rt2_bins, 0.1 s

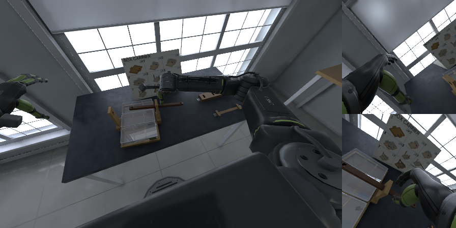R 536 -123 182, 1 6 -100, 99 -14 0, 34, tips 15 21 124, 25 70 125, 7 70 125, -10 42 57, -22 40 52. L 521 310 357, 56 -12 -82, -80 17 -57, 96, tips 15 20 118, 21 -114 120, 4 -114 121, -13 -115 117, -28 -112 97. Base. Camera 92 -24 659, 56 -20 -81, -34 -94 0

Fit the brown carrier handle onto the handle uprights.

0 129 139 132 127 129 128 126 128 128 128 127 127 128 128 128 128 128 127 128 129 126 129 128 128 128 128 128 128 0 128 128 128 128 128 128 128 128 128 128 128 128 128 128 128 128 128 128
